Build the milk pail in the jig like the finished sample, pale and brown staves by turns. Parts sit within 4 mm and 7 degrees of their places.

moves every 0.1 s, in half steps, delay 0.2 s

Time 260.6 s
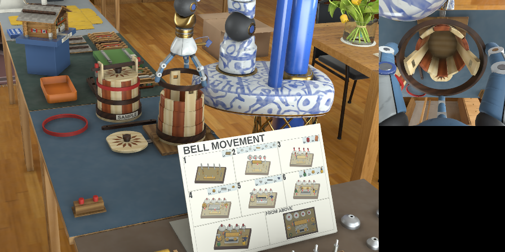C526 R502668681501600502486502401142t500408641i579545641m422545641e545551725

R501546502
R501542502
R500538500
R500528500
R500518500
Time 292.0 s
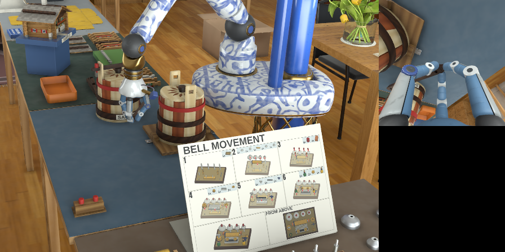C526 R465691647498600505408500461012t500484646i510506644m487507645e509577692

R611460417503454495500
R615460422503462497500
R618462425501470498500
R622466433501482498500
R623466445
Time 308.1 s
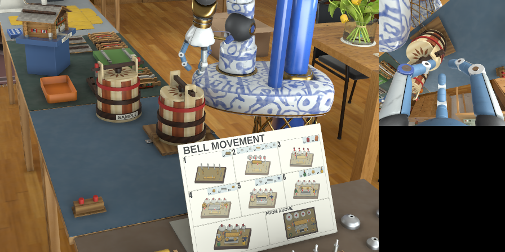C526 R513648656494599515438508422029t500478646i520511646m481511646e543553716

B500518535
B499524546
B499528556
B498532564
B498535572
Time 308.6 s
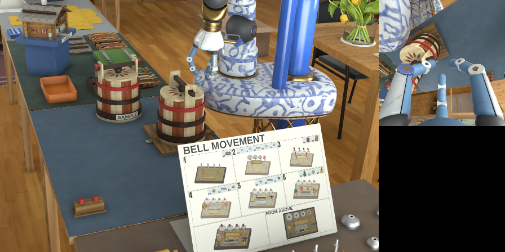C526 R521649644493599514446508417029t500478646i520511646m481511646e545553707

B498538577
B498540580
B497541581
B497540581
B497538578
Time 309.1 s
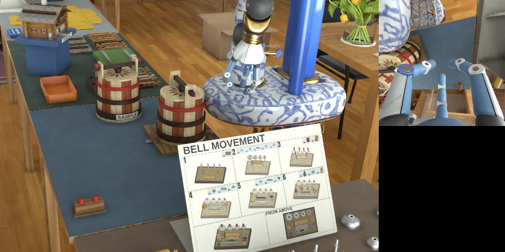C526 R548649617489599512469508405029t500478646i520511646m481511646e556553684

B498536574
B498533567
B499530559
B499525549
B500519539
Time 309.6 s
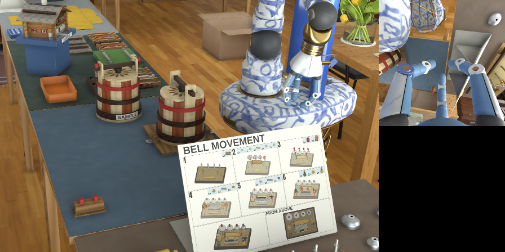C526 R585649597486599509496508400029t500478646i520511646m481511646e574553663

B500513527
B500507515
B503501504
B511496500
B522491499
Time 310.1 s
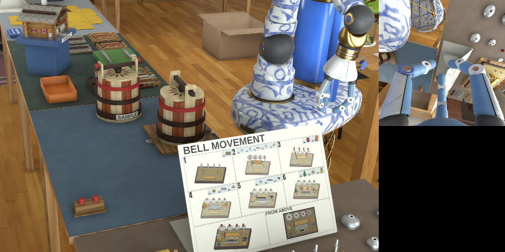C526 R603649591485599507508508401029t500478646i520511646m481511646e584553655

B532487500
B535485499
B533486499
B525490500
B515495500
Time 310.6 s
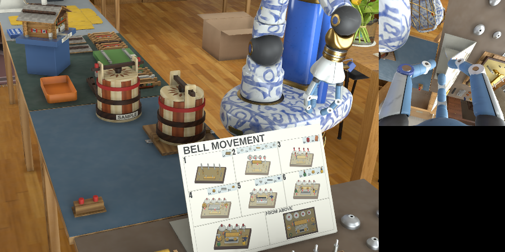C526 R591649586485599507508508401029t500478646i520511646m481511646e572553650

hold
hold
hold
hold
R498498499
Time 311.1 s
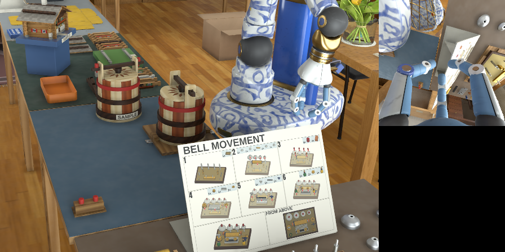C526 R584649583485599507508508401029t500478646i520511646m481511646e565553647

R487494500t500501500i498499500m502499500
R470490496t500505498i493496497m507496497
R440490495t500501500i498499500m502499500
R412492491t500506498i493496497m507496497
R386500490500504500500t500498502i503502502m497502502
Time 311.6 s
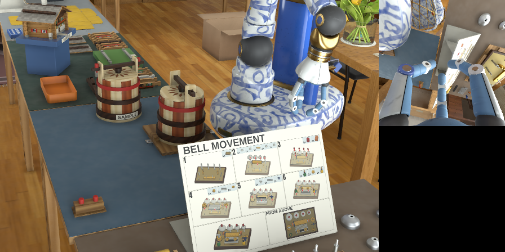C526 R581647582486599507508508401026t500479646i518510646m482510646e564553648

R371508488498508501500t500498501
R365518488496516501500
R367524487496526501500
R367530487494536502500
R367532487492542500500
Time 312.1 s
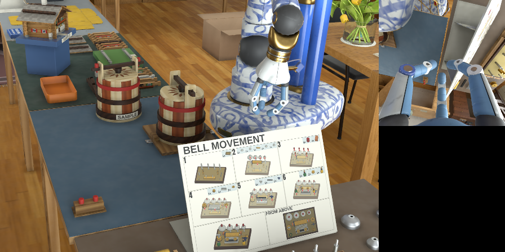C526 R553649579487599507502507400025t500479646i518510646m482510646e559552650

R366534490492544500500
R367536487492546500500
R367540487492546502500
R369542487492546502500
R371544488492546500500
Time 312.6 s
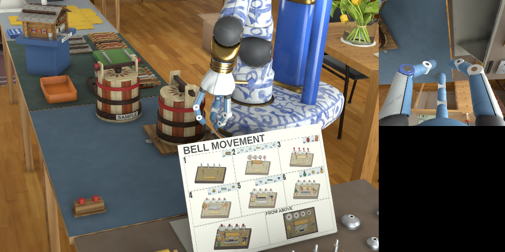C526 R519657576490599506467502406027t500478646i518511647m482511647e551556640

R369546489492546500500
R371548488494546500500
R373552488494546500500
R375556487494548500500
R376558489492550500500
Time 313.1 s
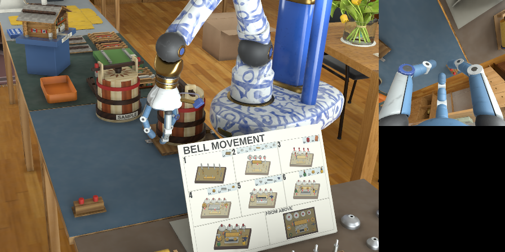C526 R485669573493600504432498427027t500478646i518511647m482511647e535566625

R378564488492552500500
R381568487493556498500
R388576487493562498500
R397584489491566498500
R414588490491568498500
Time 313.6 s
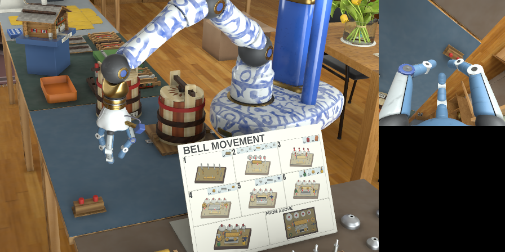C526 R453684570497600502406497465027t500478646i518511647m482511647e515588614

R433584491493564498500
R456566492496550499500
R477544494496536499500
R493522496
R498508499498506501500
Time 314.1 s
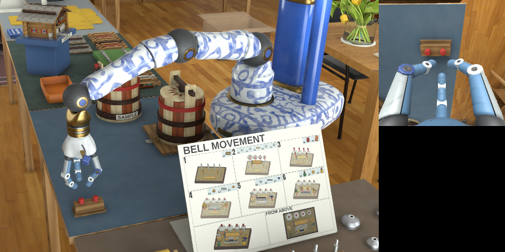C526 R433705569500600499402500519027t500478646i518511647m482511647e499618612

hold
hold
hold
R503502495
R505508490
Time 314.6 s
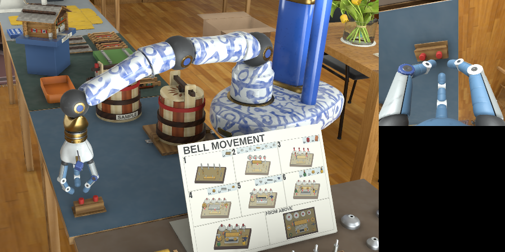C526 R432707568500600498404500527027t500478646i518511647m482511647e498622612

R508516485499500502500
R509522483
R510524485
R507524489
R505518494
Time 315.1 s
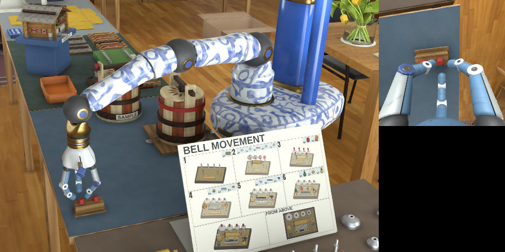C526 R434711565499600498404499527027t500478646i518511647m482511647e498623611

R501510498
R500506500
hold
hold
Rt500503500i497498500m503499500
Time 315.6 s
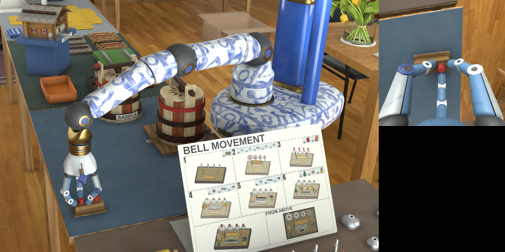C526 R434715564499600497404499527027t500478646i518511647m482511647e499627610

Rt500508500i496497500m504497500
Rt500505500i495497500m505497500
Rt500505500i495497500m505497500
Rt500504500i495497500m505497500
Rt500502499i497498498m503498498
Rt500505498i494496496m507496496
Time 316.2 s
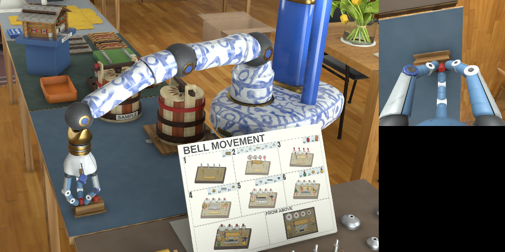C526 R434715564499600497404499527015t500485647i513508647m487508647e499627610

Rt500506496i492495494m509495494
Rt500508497i491495496
Rm508496496
Rt500507497
hold
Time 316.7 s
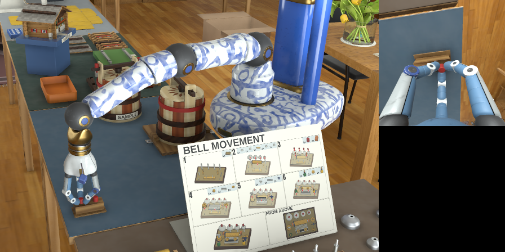C526 R434715564499600497404499527010t500487646i511506646m489506645e499627610

Ri492495495
R500498500
R500494500
R500486500
R501474502
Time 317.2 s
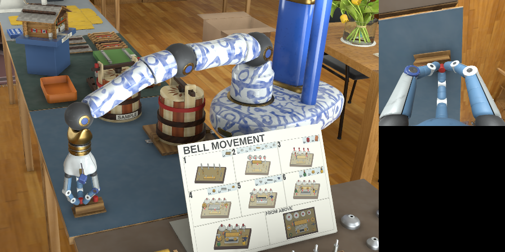C526 R434715564499600497404500527010t500487646i511507646m489507646e499627610

R501464502
R501456502
R500456500
R500462500
R501474502
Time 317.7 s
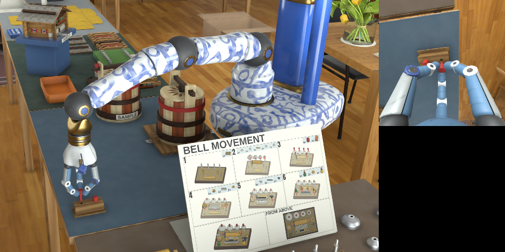C526 R434706564499600497404499527010t500487646i511507646m489507646e499621611

R501486502
hold
hold
Ri492494496m507495497
B499501500
B496506496
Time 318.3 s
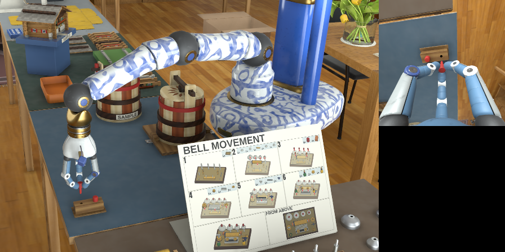C526 R434702564499600497404499527010t500487646i511507646m489507646e500618611

B491515490
B486524485
B483529482
B483528482
B486523485
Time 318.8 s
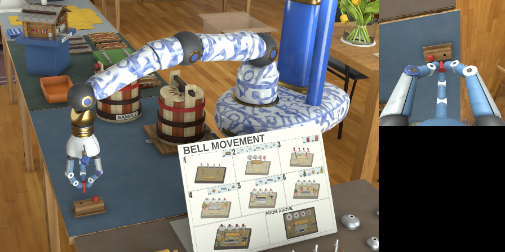C526 R438702566499600497404500529010t500487646i511506646m489506646e504618611

B492514491
hold
hold
hold
hold
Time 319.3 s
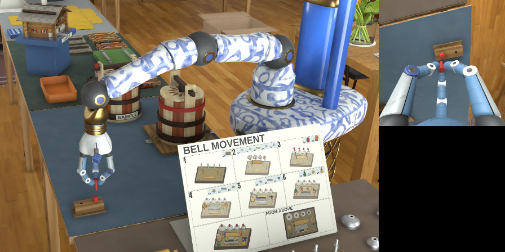C526 R444702569498600498406499533010t500487646i511506646m489506646e513618611

hold
hold
R494492514
R489484533
R486472565500506500500
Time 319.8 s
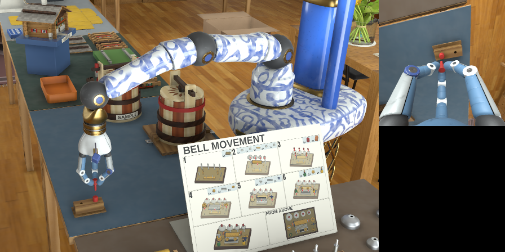C526 R444702569499600498406499533010t500487646i511506646m489506646e512618611

R490462593500514500500
R499454617500530500500t500508496i492494495
R513452630501544498500t500509495i491493494m509495495
R527452634501556498500t500510494i489492493m510494494
R534452634501566498500t500511494m511493494
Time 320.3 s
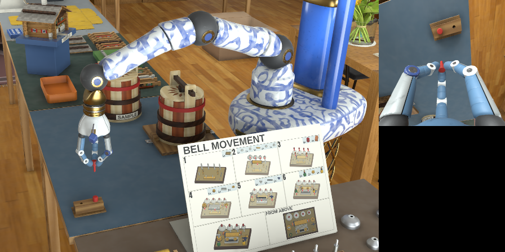C526 R442694587498600497410499543010t500487646i511506646m489506646e513602618

R540454634501568498500
R544456633501566496500
R547458632501564498500
R549458631501564498500
R553458630503564497500
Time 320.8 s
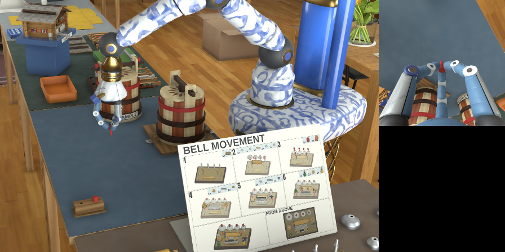C526 R450682622498600498446501584009t500488646i511506646m489506646e522580630

R555460630503564497500
R558460627502564499500
R560460626502566499500
R565460627504568499500
R569464626504570499500
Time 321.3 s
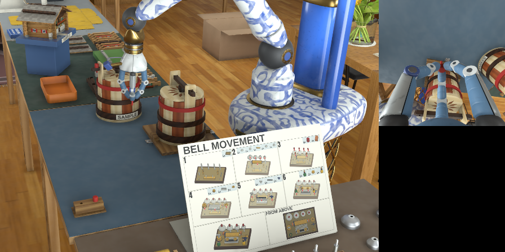C526 R464672655498600500500500600009t500488646i511506646m489506646e533566641

R574466622502566499500
R578468617502558499500
R584474600504542499500
R582484578503524497500
R565492550501512498500
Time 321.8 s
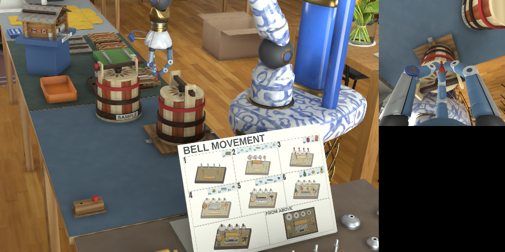C526 R482663687498600501555500584009t500488646i511506646m489506646e544558652

R544496529
R523498514t500509496i491494495m508494496
Rt500507497i493495496m506496497
Rt500508496i492495495m507495495
R500500500t500509496i490494495m509494495
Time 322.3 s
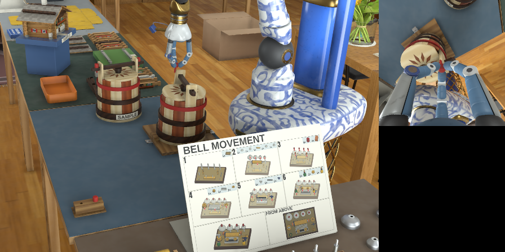C526 R497661699499600502564499577010t500488645i511506646m489507647e554553659

Rt500510495i489493493m510493493
Ri488493493m511493493
hold
hold
R501500502502500499500
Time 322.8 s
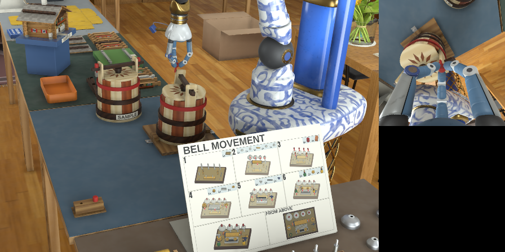C526 R497661699499600503564499577009t500488645i511506646m489506646e554553659

R501502504
R500504508503500497500
R499504511503500497500
R499504511503500497500
R499504511504500499500
R498506509t501507497i492495496m506495497
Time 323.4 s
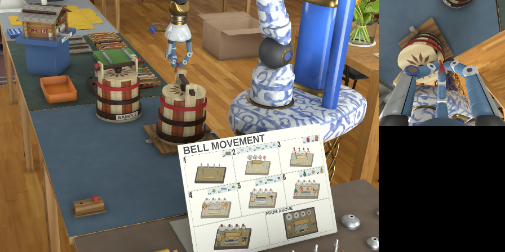C526 R497661700500600504564496577009t500488645i511506646m489506646e552554658

R498506507502500499500
R500510506
R501512502m507495496
R500512500
R500512500t501507497i491494495m509494495
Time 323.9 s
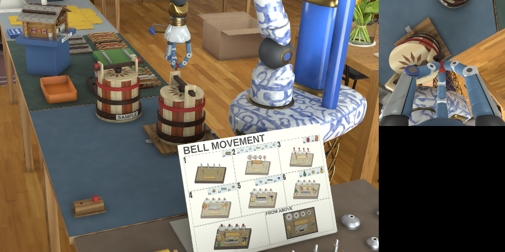C526 R497663703501600506564494577010t500488646i511506646m488507646e549555657

R500508500t501508496i489494494m511493494
Rt501506497i492496495m509495495
Ri492496496
hold
hold
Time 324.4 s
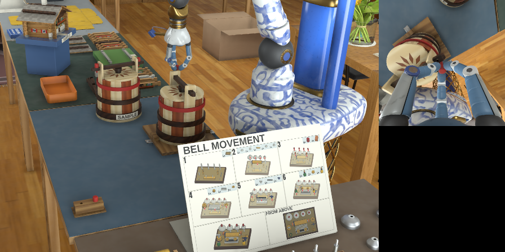C526 R497665703501600506564494577010t500488645i511506646m488507647e548556656

R500498500
R500494500
R500488500
R500484500
R500488500
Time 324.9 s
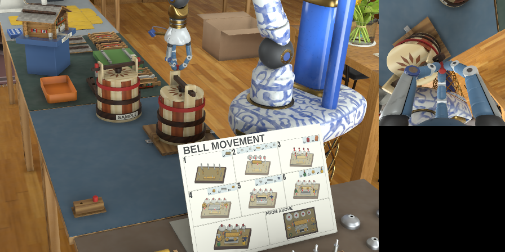C526 R497664703501600506564494577010t500488645i512506646m488507647e548555656

R500492500
hold
hold
hold
Ri491497495m509496495
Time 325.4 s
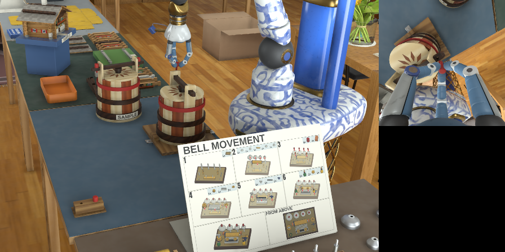C526 R497662703501600506564494577010t500488645i512506646m488507647e551555657

hold
R500498500
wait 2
R498500499
R495500497
R493500496
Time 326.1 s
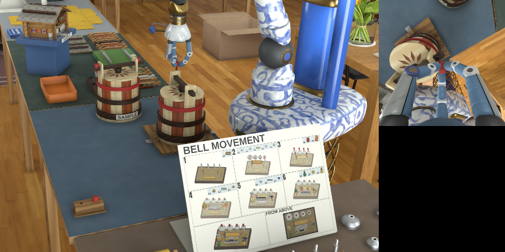C526 R497662703501600506564494577010t500489645i511507646m488507646e551555657

R492500494498500499500
R490502495
R491502497498498499500
R495506497498498501500
R498510499498500501500
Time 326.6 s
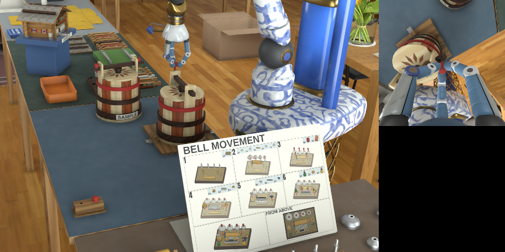C526 R495662701502600505564495577010t500489645i511507646m488507646e549555656

R499510498t500505498i491497496m510496495
R499508498
R500504500
Rt500506497i490496495m512495494
Rt500507497i488495494m513494493
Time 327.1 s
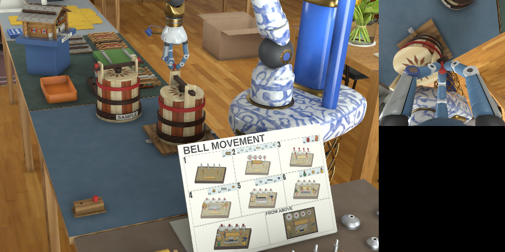C526 R494664701502600504564496577010t500489645i511507646m488507646e547556656

Rt500508496i487494493m515493492
hold
hold
R500500500
R500496500
R500492500
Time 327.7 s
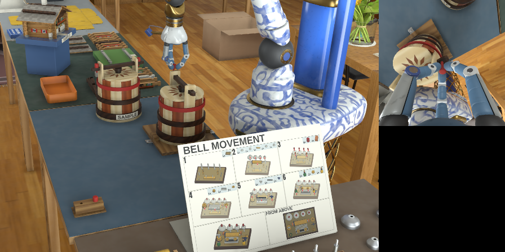C526 R494664701502600504564496577009t500489645i511507646m488508646e546556656

R500486500t500504498i491497496m511495494
R500486500
R500490500
hold
hold
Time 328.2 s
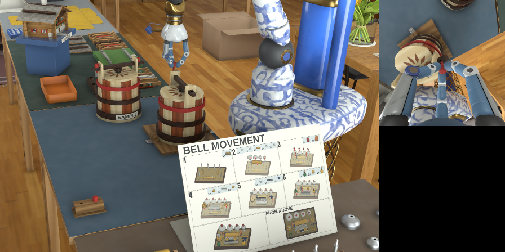C526 R494661701502600504564496577010t500489645i511507646m488508646e548556656

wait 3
R500502500
R500504500499500498500
R499506498
R499508498499498496500
R502512499
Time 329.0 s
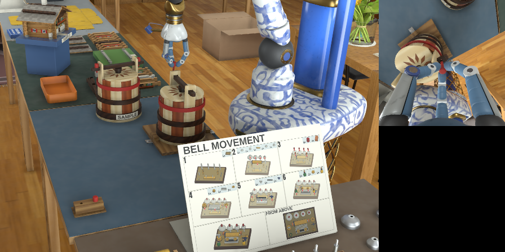C526 R494661701503600504564495577010t500489645i511507646m488508646e548556656

R500512500
R500510500
R500506500
hold
hold
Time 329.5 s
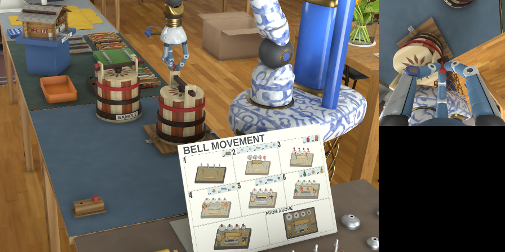C526 R494664701504600503563495578010t500489645i511507646m488508646e545557655

Rt500503498i490497495
R500500500
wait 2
Rt500502500i495499498m506498498
Rt500501500i500500501m501500500
Rt500499500i501501500m499501500
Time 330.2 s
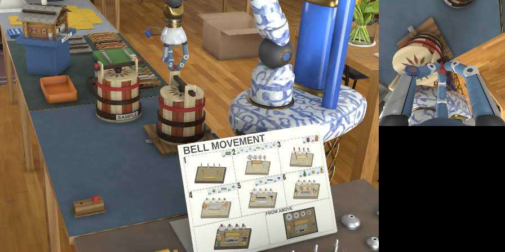C526 R494664701504600504563495578010t500488645i511507646m488507646e545557655

Rt500498500i501501500m499501500
Rt500497499i502501499m498501499
Rt500498500
hold
Rt500498501
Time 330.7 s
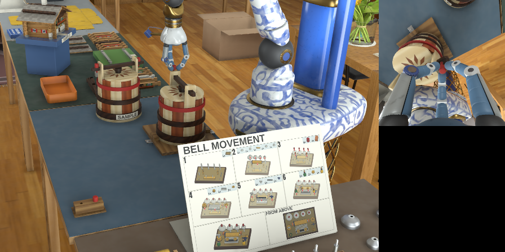C526 R494664701504600504563495578014t500486645i513508646m486509647e545557655

hold
hold
R500492500i501500500
R499484498500496500500
R498474494499480498500t500499500m499500500
R496470487498458499500t500496501i503502501m497501501
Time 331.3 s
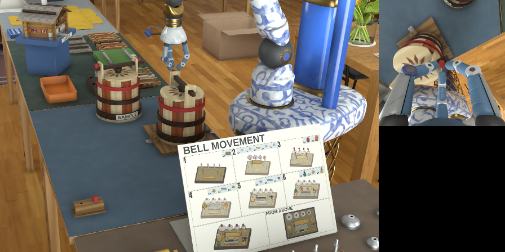C526 R494663701504600504563495578018t500484646i515509646m485509646e545557655

R490472474497432497500t500495501i504502501
R486478458495412497500
R477486438495398497500m498501500
R468492422495394497500
R461494403495392497500
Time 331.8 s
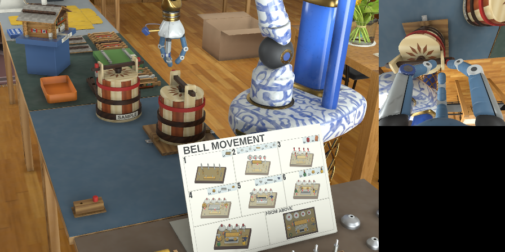C526 R492657694504600503513497599026t500479647i518511647m483510647e551554658

R456496388496392499500
R453500376496394499500
R449504371496398499500
R448510367496402499500
R448512365496404499500
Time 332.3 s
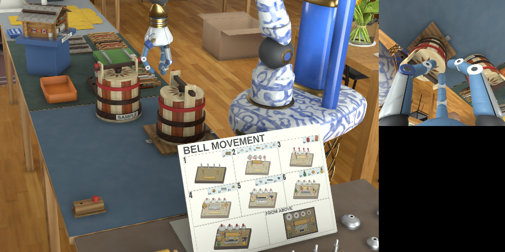C526 R481656666503600503425500567027t500479647i519511647m481511647e551555655

R447516363496406501500
R445520364496408501500
R446526368496410501500e451540448
R446530368496410501500
R448536367497408503500
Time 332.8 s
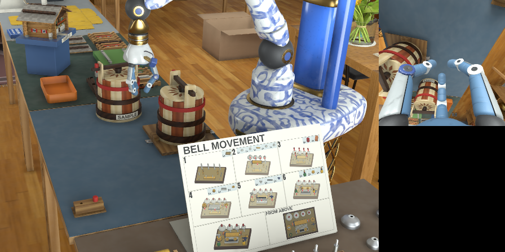C526 R468660631502600502401502488027t500479647i519511647m481511647e541561643

R447542370497408503500
R448550376497406503500
R449558377499402504500
R453568385499398504500
R457578392499394504500
